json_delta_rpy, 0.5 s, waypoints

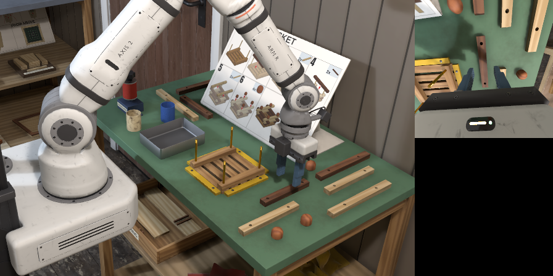R 502 -229 57, 0 0 -100, 1 -100 0, 44. Base. Camera -320 -975 828, 52 68 -53, 81 -59 3

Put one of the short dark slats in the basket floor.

{"arm": {"position": {"x": -3.0, "y": 1.1, "z": -29.7}, "rotation": {"roll": 0.0, "pitch": -0.1, "yaw": -0.5}, "grip": 0.39}, "base": {"forward": 0.1, "left": 0.0, "turn_left": 0.0}}
